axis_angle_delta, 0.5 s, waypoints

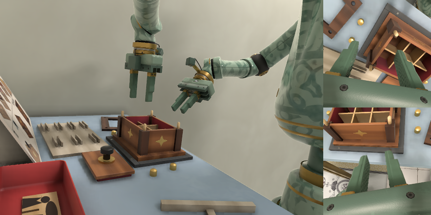R 416 69 99, 20 76 -62, 97 -25 0, 26. L 504 160 130, 0 0 -100, -98 22 0, 58. Base. Camera 100 756 231, 48 -86 -18, -86 -50 9

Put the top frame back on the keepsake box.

right position: 0.0 0.0 0.0
left position: 5.6 -5.7 -6.9; rotation: -0.03 -0.02 1.00 12.0
base: 0.0 0.0 0.0
